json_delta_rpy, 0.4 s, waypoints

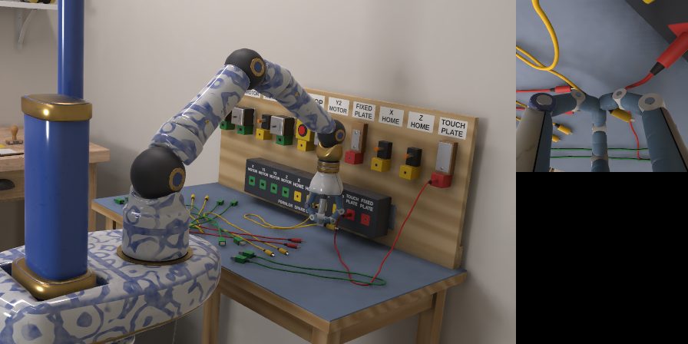R 602 15 57, 0 -1 -100, 9 -100 1, 1, tips 0 -11 131, 7 0 134, -7 0 134. Base. Camera -678 -1105 582, 66 72 -23, 75 -66 7

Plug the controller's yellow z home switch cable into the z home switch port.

{"arm": {"position": {"x": 0.0, "y": 0.0, "z": 2.0}, "rotation": {"roll": -0.2, "pitch": 0.3, "yaw": 0.0}, "thumb": {"thumb_x": 0.0, "thumb_y": 1.7, "thumb_z": -0.4}, "index": {"index_x": -9.2, "index_y": -1.1, "index_z": -5.0}, "middle": {"middle_x": 9.9, "middle_y": -1.1, "middle_z": -5.0}}, "base": {"forward": 0.2, "left": -0.3, "turn_left": 0.0}}
